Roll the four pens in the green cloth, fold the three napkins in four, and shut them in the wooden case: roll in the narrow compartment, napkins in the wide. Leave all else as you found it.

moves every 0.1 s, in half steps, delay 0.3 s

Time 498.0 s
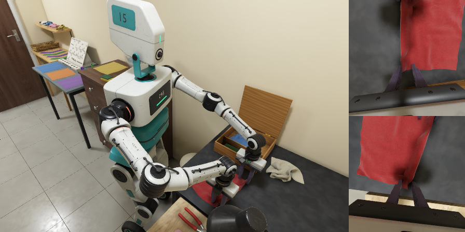C535 R548714376500600500573500432034e482629345 L589715410500600501427499568034e548633471

R480494518500510500500 L484494520500508500500
R468502531500510500500 L474502531500508500500
R459504540500510500500 L468504539500508500500
R457506540500508500500 L465502540500506502500
R462504534500506502500e492500495 L468502537500504502500
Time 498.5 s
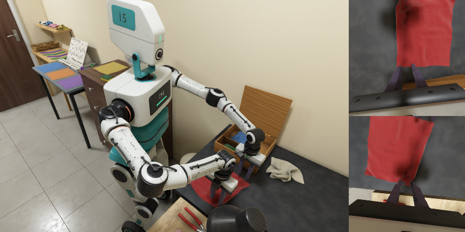C535 R546708378500600500570500429034e481626344 L586709413500600500430500571034e553631478

R478502520e498496498 L479502522
R493502507e502494500 L493502507502502502500
Re500498500
hold
hold
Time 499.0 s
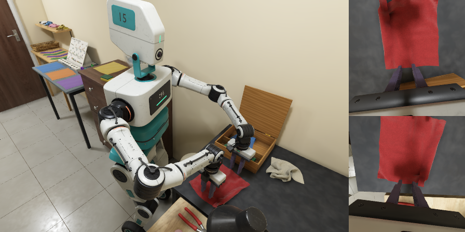C535 R537709386500600500566500425034e479626342 L579710421500600500433500574034e559633493

R500510500 L498508502
R498520500 L495520506500502500500
R496528500 L495526508
R496530502 L495528506
R498528500 L498526504500502500500
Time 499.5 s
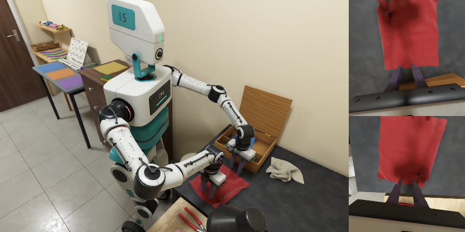C535 R537711386500600500566500425034e479626342 L579711421499600501433499574034e559633492

R500524500 L500522502
R500518500 L500516500e500498500
R498512500 L498514500e500498500
L500506500
hold
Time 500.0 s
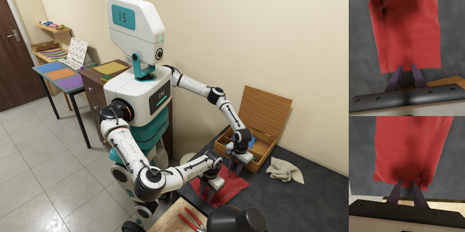C535 R536718386500600500566500425034e479630343 L578718422499600501434499575034e558637493

hold
hold
R500502500 L500502500
R502504500
R500504500 L500504500
R500504500
hold
L500504500500500500500
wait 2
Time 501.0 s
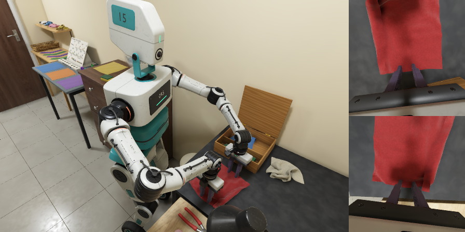C535 R536719386500600500566500425034e479631343 L578719422500600501434499575034e558637493

R500506500500500500494 L500504500500500500494
L500506500
hold
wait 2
L500508502
R500508500502500500496 L500508502500500500497
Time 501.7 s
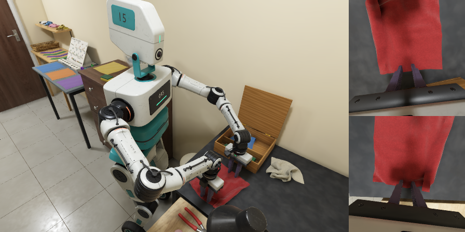C535 R536719386500600500566499425028e479631343 L578720422500600500434500575028e558637493

L500506502500500500496
R498506500
L500508500
R500508500500500502496 L500508500502500502496
hold
